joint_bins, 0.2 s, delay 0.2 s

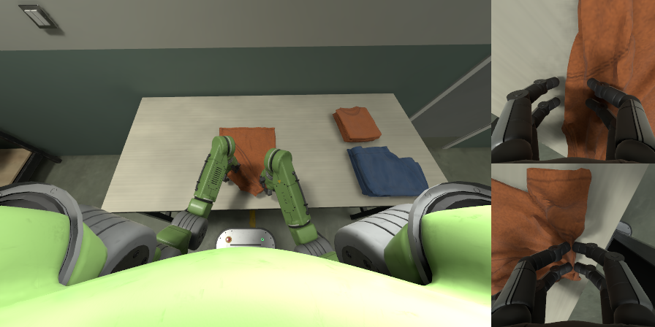R joints -19 -28 36 103 123 144 -59, 344 -106 77, -1 1 -100, -94 -35 0, 0, tips 18 -10 143, 18 6 142, -18 7 143, -18 -9 143. L joints -18 -9 29 83 134 128 -70, 434 84 30, 0 0 -100, 74 -67 0, 42, tips 19 28 146, 18 -29 147, -18 -29 147, -18 29 146. Torso joints 777. Base. Head 0 63. Camera 96 0 804, 45 0 -89, 0 -100 0

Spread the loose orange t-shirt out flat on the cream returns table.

128 128 128 128 128 128 128 0 128 128 128 128 128 128 128 128 128 128 128 128 128 128 128 128 128 128 128 84 128 128 128 128 128 128 128 128 128 128 128 128 128 128 128 128 128 128
